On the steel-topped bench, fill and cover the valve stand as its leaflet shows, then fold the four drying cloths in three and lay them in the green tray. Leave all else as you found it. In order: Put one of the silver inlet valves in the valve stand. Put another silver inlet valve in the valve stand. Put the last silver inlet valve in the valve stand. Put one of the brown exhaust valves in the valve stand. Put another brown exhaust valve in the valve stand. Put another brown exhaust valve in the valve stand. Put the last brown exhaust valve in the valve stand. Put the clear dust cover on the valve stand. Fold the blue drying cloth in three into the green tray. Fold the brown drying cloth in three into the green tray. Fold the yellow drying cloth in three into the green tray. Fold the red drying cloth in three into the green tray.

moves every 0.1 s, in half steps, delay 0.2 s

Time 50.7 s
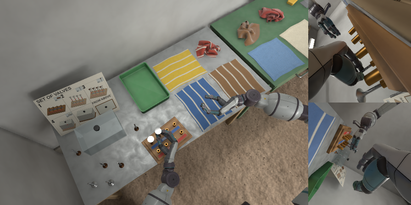C565 R558771378410500544456500410041t521527653i530588655m506589654e721766333 L490788334437484576423500436002t522454652i530432654m506431654e458778173

hold
Lt501489497i500508498m500504499
Lt500501500i500501500m500501500
Li500499500m500499500
hold
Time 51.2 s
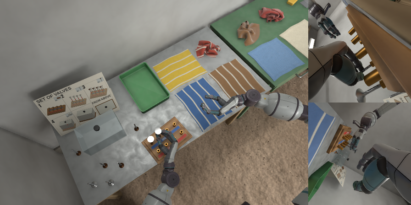C565 R558771378410500544456500410041t521527653i530588655m506589654e721766333 L490788334437484576423500436003t522454653i530431655m506431654e458778173

Lt500500499i500499499m500498499
Li500499500m500498500
Lt500505500i500495500m500494500
Lt500510501i500489500m500490501
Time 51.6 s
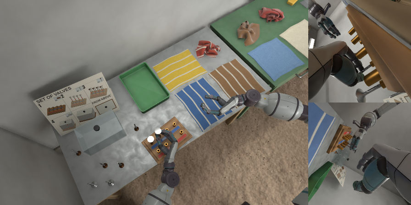C565 R558771378410500544456500410041t521527653i530588655m506589654e721766333 L490788334437484576423500436006t522456652i530429655m506429654e458778173

Lt500513501i500488500m500487501
Li500490500m500487500
Lt500505500m500491500
Lm500497500
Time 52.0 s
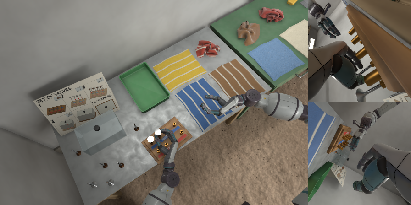C565 R558771378410500544456500410041t521527653i530588655m506589654e721766333 L490788334437484576423500436030t522468653i530418655m506416655e458778173

Lm500502500
hold
L503500497
L507500493
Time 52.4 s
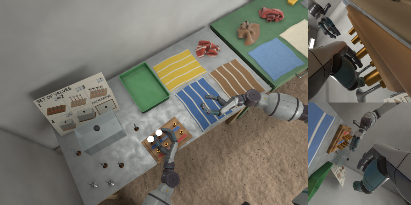C565 R558771378410500544456500410041t521527653i530588655m506589654e721766333 L490788334437484576423500436034t522469653i530415655m506414654e458778173

L510500487
L514498483
L518498476e499494487
L524496470e499492484
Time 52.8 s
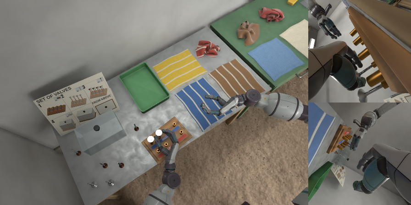C565 R558771378410500544456500410041t521527653i530588655m506589654e721766333 L492788332437484576423500436034t522469653i530415655m506415654e458778171

L525490469e497490483
L525480472
L521474476
L520470477
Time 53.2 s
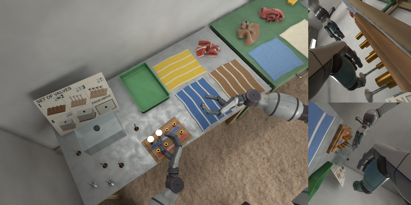C565 R558771378410500544456500410041t521527653i530588655m506589654e721766333 L497786326437484576423500436034t522469653i530415655m506415654e458776168

L514474483
L507486490
L501496499
hold
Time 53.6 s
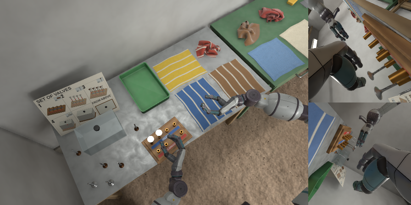C565 R558771378410500544456500410041t521527653i530588655m506589654e721766333 L500781322437484576423500436034t522469653i530415655m506415654e457774166

hold
hold
Le504514496
Le510532490
Le514542489
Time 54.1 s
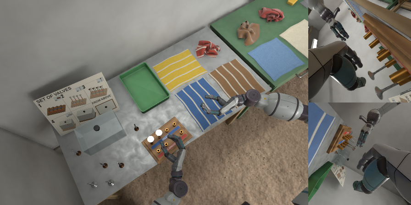C565 R558771378410500544456500410041t521527653i530588655m506589654e721766333 L500781322437484576423500436034t522469653i530415655m506415654e458774166

Le514544489
Le516544490
Le518546490
Le518544490
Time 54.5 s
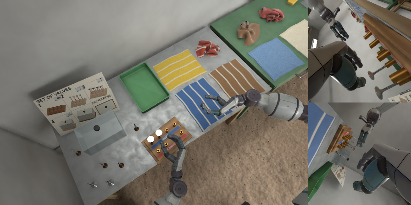C565 R558771378410500544456500410041t521527653i530588655m506589654e721766333 L500781322437484576423500436034t522469653i530415655m506415654e460783164

Le518544490
Le520546491
Le523546491
hold
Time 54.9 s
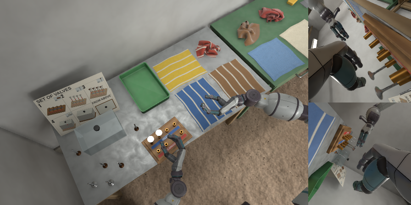C565 R558771378410500544456500410041t521527653i530588655m506589654e721766333 L500781322437484576423500436034t522469653i530415655m506415654e464791162

L499500499e510520496
Le506512497
hold
hold
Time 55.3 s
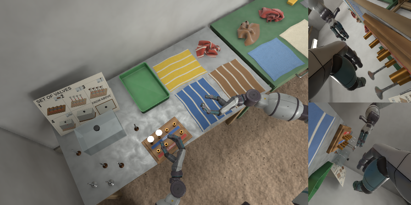C565 R558771378410500544456500410041t521527653i530588655m506589654e721766333 L500781322437484576423500436034t522469653i530415655m506415654e467796161

hold
L499496496501500493500
L494490489501498482500
L489482480503498469500
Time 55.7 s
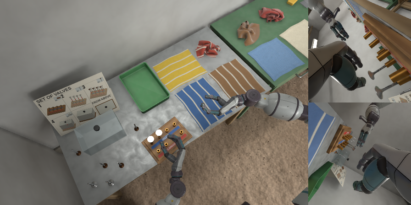C565 R558771378410500544456500410041t521527653i530588655m506589654e721766333 L500781322437484576423501436034t522469653i530415655m506415654e467797161

L484476476503496460500
L483476472503496458500
L483476472503496455500e499492476
L482476473503496455500e499490476
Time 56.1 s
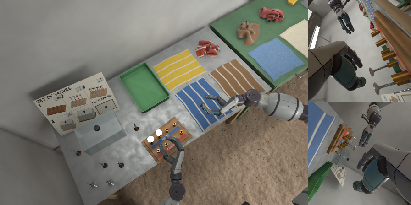C565 R558771378410500544456500410041t521527653i530588655m506589654e721766333 L497778318433500574427521434034t522469653i530415655m506415654e467796157

L482474473504496456500e499490479
L480474472504496456500
L479476470504496456500
L473478468504494456500
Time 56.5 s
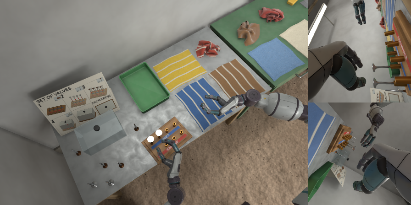C565 R558771378410500544456500410041t521527653i530588655m506589654e721767333 L493774312434519573440544434034t522469653i530415655m506415654e467794152

L466482463504494456500
L453484456507494456500
L442488451508494458500
L436492445511494458500e513470419
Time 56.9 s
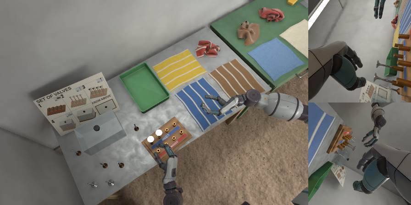C565 R558771378410500544456500410041t521527653i530588655m506589654e721766333 L487770304440537571459562433034t522469653i530415655m506415654e467791143

L436492445511494458500
L436494445510492459500
L433494445510492459500
L433494445510492459500
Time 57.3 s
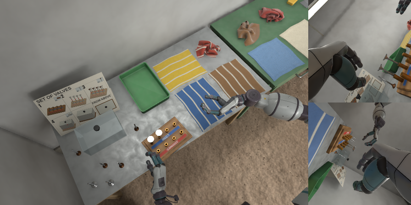C565 R558771378410500544456500410041t521527653i530588655m506589654e721766333 L474769293450548572482576437034t522469653i530415655m506415654e470784127

L436494445510494456500e520458432
L439496448511492458500e520458438
L442498453511492460500e523478449
L448504459513492462500e530516462
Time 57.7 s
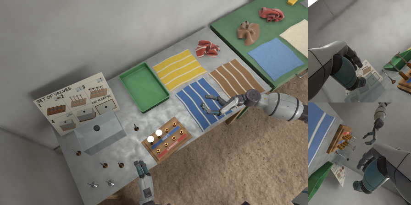C565 R558771378410500544456500410041t521527653i530588655m506589654e721766333 L462768282463556574509582443034t522469653i530415655m506415654e474776113

L452512463515492459500e537548472
L456516468517490460500e540562480
L458516469518490462500e540562486
L459516470518490462500
